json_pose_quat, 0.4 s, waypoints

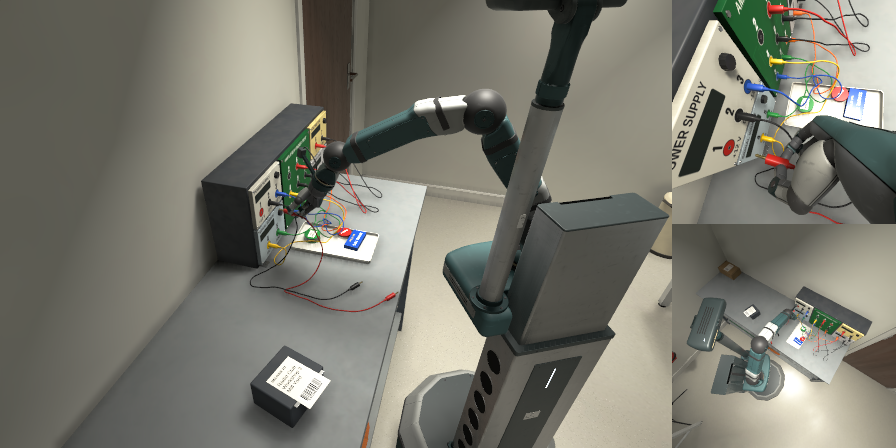R 304 603 192, -19 81 -56, 56 -37 -74, 1, tips 18 34 106, 19 56 107, 6 45 62. Base. Camera -669 672 857, 80 -17 -58, -20 -98 0
{"arm": {"position": [0.304, 0.603, 0.192], "rotation": [0.468, -0.827, -0.307, -0.058], "gripper": 0.001, "thumb": [0.018, 0.034, 0.106], "index": [0.019, 0.056, 0.107], "middle": [0.006, 0.045, 0.062]}, "base": [0.000, 0.000, 0.000]}

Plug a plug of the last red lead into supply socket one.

{"arm": {"position": [0.323, 0.637, 0.179], "rotation": [0.479, -0.828, -0.283, -0.066], "gripper": 0.000, "thumb": [0.019, 0.044, 0.101], "index": [0.021, 0.047, 0.102]}}
